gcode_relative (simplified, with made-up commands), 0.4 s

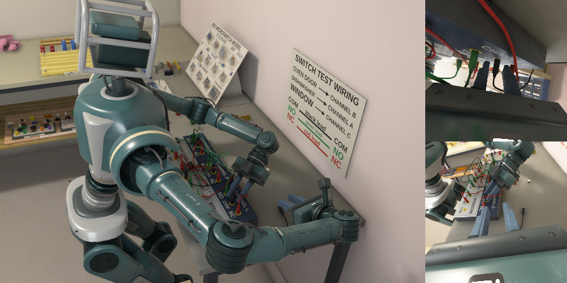R 404 -328 991, -16 92 -37, 98 17 0, 27. L 328 -157 883, -71 -40 -58, 49 -87 -1, 27. Base. Camera -98 -1016 1750, 31 76 -57, 93 -35 3

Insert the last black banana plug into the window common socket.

T2 G91 G1 X28.0 Y5.1 Z31.9
